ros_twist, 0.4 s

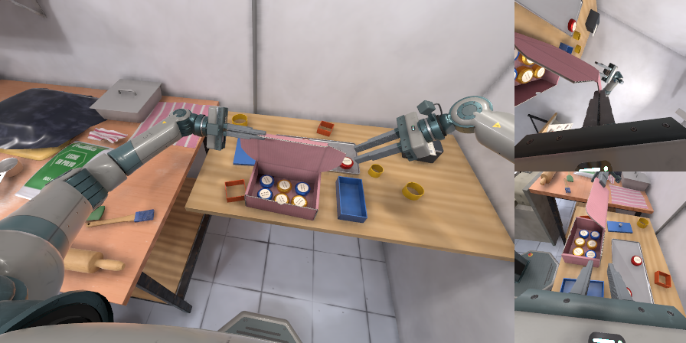R 650 -214 208, 8 71 -70, 100 -6 5, 35. L 634 89 250, -6 -100 0, 55 -3 84, 2. Base. Head 10 51. Camera 130 13 709, 62 11 -78, 17 -98 0

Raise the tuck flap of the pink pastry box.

right_twist: {linear: {x: 0.000, y: 0.000, z: 0.000}, angular: {x: 0.00, y: 0.00, z: 0.00}}
right_gripper: {position: 0.035}
left_twist: {linear: {x: -0.002, y: 0.000, z: -0.064}, angular: {x: -0.09, y: -1.65, z: -0.01}}
left_gripper: {position: 0.000}
cmd_vel: {linear: {x: 0.000, y: 0.000}, angular: {z: 0.000}}
head: {pan: 0.00, tilt: 0.00}
